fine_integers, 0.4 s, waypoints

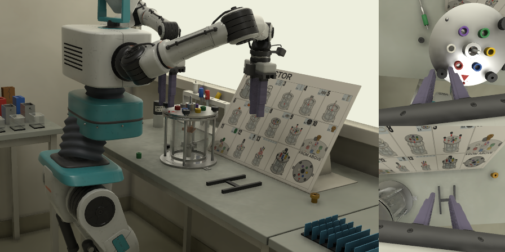R 459 -271 230, 0 0 -100, -14 -99 0, 35. L 298 48 209, 0 0 -100, 30 -96 0, 33. Base. Camera -644 -1647 607, 51 83 -24, 86 -52 4
45905,-27058,23033,31310,-2222,32,3508,29842,4756,20930,-31053,-4692,-2,3300,0,0,0

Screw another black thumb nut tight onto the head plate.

45924,-27048,23057,31310,-2223,38,3508,29813,4765,21012,-30065,-9262,94,3300,-11,3,0
